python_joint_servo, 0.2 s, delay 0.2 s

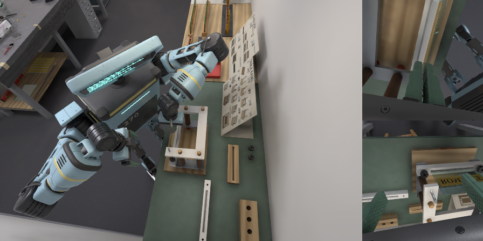R joints 124 50 -70 126 -57 94 -146, 307 -154 372, 1 26 -97, -76 62 16, 110. L joints 138 24 -107 129 -66 70 42, 291 64 238, -1 -1 -100, -81 -59 1, 4. Torso joints 488. Base. Camera 703 -197 1084, -42 32 -85, 72 69 -9
right.servo_j([2.163, 0.872, -1.223, 2.196, -0.994, 1.645, -2.547])
right.gripper.move(0.110)
left.servo_j([2.417, 0.417, -1.864, 2.247, -1.147, 1.215, 0.737])
left.gripper.move(0.004)
torso.move(0.488)
base.move(0.000, 0.000, 0.000)

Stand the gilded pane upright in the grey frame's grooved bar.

left.servo_j([2.415, 0.413, -1.866, 2.246, -1.149, 1.215, 0.739])
left.gripper.move(0.018)
